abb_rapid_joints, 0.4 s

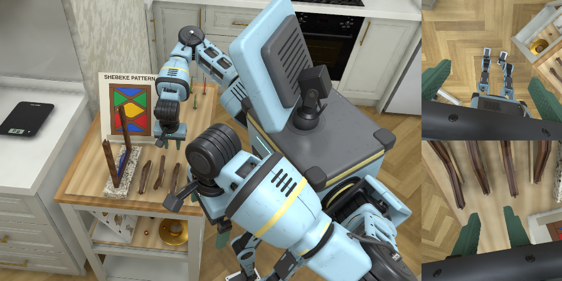R joints -27 110 34 136 94 -84 -1, 296 -359 1022, -9 -15 -98, 85 -52 0, 34. L joints 146 30 -94 91 -53 105 -115, 402 141 1324, 1 0 -100, 0 -100 0, 110. Torso joints 490. Base. Camera 578 457 1919, -34 -62 -71, -90 44 4
T_ROB_R: MoveAbsJ [-27.3,109.7,34.5,135.5,94.2,-83.8,-1.3], vmax, fine, tool0;
T_ROB_R: g_MoveTo 33.9;
T_ROB_L: MoveAbsJ [146.0,30.4,-94.3,91.3,-53.2,105.1,-115.3], vmax, fine, tool0;
T_ROB_L: g_MoveTo 110.0;
Set_torso [490.0];
Set_base [0.0,0.0,0.0];

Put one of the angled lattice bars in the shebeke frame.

T_ROB_R: MoveAbsJ [-31.8,114.0,34.6,129.9,93.7,-79.2,-3.6], vmax, fine, tool0;
T_ROB_L: MoveAbsJ [145.9,30.4,-94.3,91.2,-53.3,105.1,-115.4], vmax, fine, tool0;
Set_base [-0.1,-0.1,0.0];
